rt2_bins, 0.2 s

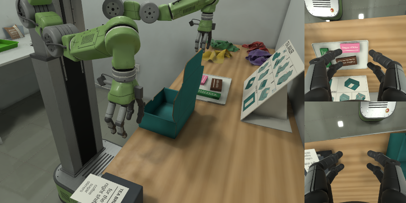R 460 -286 942, 0 0 -100, -1 100 0, 60, tips 19 -38 147, 18 38 147, -18 38 147, -18 -38 146. L 461 451 986, 0 0 -100, 0 100 0, 65, tips 18 41 147, 18 -40 147, -18 -41 147, -18 41 147. Base. Camera 757 -691 1317, -40 76 -51, 88 48 2

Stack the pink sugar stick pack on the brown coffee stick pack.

0 127 127 128 128 128 128 135 128 128 128 128 128 128 128 128 128 128 128 128 127 127 128 128 128 128 122 128 128 128 128 127 128 128 128 128 128 128 128 128 128 128
